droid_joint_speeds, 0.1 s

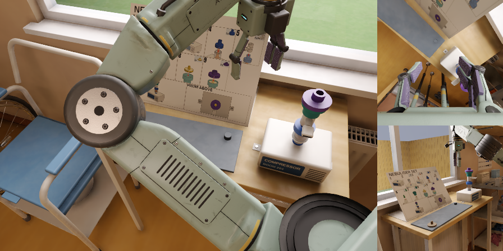R joints -26 113 57 106 -123 -113 100, 544 -207 280, 0 0 -100, -22 -97 0, 80. Torso joints 617. Camera 251 179 647, 53 -37 -77, -61 -79 -4

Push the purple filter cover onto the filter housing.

[-0.04, -0.05, -0.01, -0.09, 0.08, -0.08, 0.14, 0.33, 0.000]
